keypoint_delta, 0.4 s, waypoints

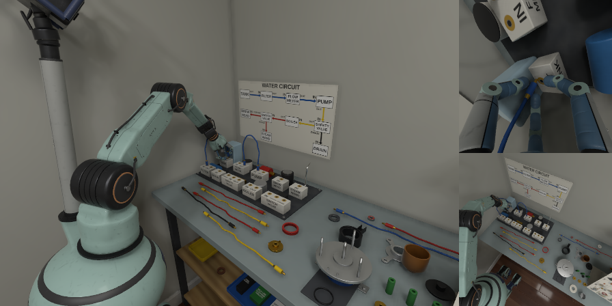R -43 515 1254, 40 83 40, -91 29 30, 28, tips 0 -21 146, 21 12 147, -18 11 147. Base. Camera 590, -2 38 93, 100 5 0

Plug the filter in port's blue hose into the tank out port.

R495499507500502494513498495t500505500i494497499m504497500 B500500500
